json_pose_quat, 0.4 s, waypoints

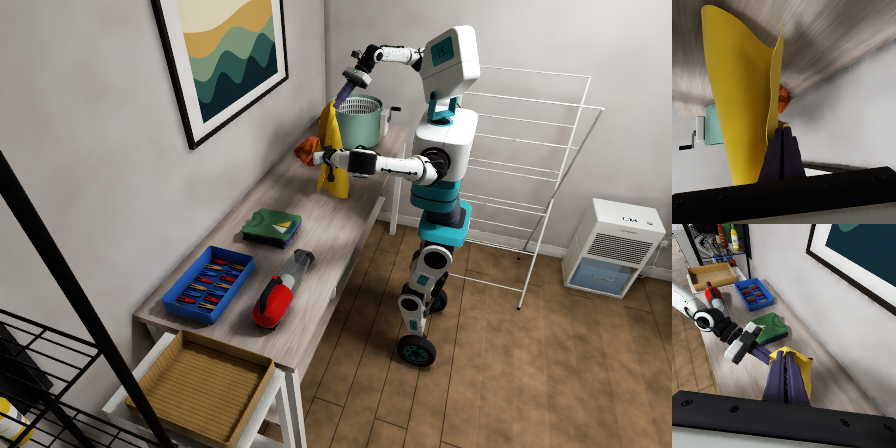R 505 -2 456, 43 59 -68, 80 -59 0, 2. L 553 56 245, 54 -73 -41, 80 59 0, 2. Base. Camera -74 1512 1111, 28 -73 -62, -93 -36 0
{"right": {"position": [0.505, -0.002, 0.456], "rotation": [0.182, -0.818, -0.413, -0.357], "gripper": 0.002}, "left": {"position": [0.553, 0.056, 0.245], "rotation": [0.486, 0.378, 0.749, -0.245], "gripper": 0.002}, "base": [0.000, 0.000, 0.000]}

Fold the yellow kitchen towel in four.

{"right": {"position": [0.505, -0.002, 0.457], "rotation": [0.181, -0.818, -0.412, -0.357], "gripper": 0.000}, "left": {"position": [0.553, 0.057, 0.245], "gripper": 0.000}}
